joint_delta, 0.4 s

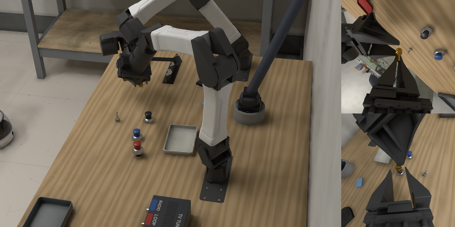R joints 28 36 84 62 31 90, 348 40 123, -41 75 -52, 89 46 -3, 35. L joints 36 -4 110 41 95 61, 345 63 140, 48 -25 -84, -32 84 -44, 5. Camera -96 1469 1132, 19 -77 -61, -98 -21 -3

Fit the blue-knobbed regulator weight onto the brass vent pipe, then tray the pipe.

R500500500500500500501 L502510498493499502495
